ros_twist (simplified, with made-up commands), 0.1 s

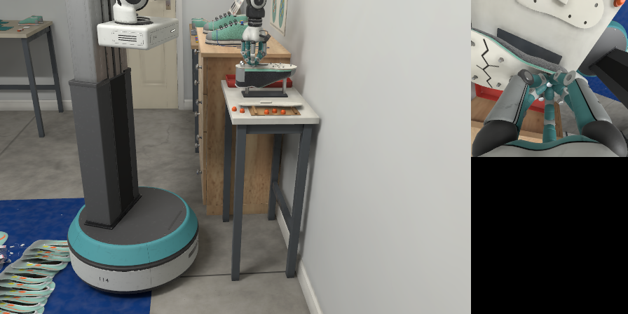R 495 237 973, 0 0 -100, -98 19 0, 9, tips 0 -13 146, 11 -4 145, 7 10 145, -7 10 145, -12 -5 146. Camera 830 -1531 1379, -20 88 -43, 97 23 3

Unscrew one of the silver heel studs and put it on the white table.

twist: {linear: {x: 0.004, y: 0.001, z: 0.015}, angular: {x: 0.00, y: 0.00, z: 0.00}}
gripper: {position: 0.000}
thumb: {thumb_x: 0.000, thumb_y: -0.015, thumb_z: 0.017}
index: {index_x: 0.034, index_y: -0.006, index_z: 0.020}
middle: {middle_x: 0.008, middle_y: 0.018, middle_z: 0.016}
ring: {ring_x: -0.019, ring_y: 0.013, ring_z: 0.015}
little: {little_x: -0.039, little_y: -0.015, little_z: 0.024}
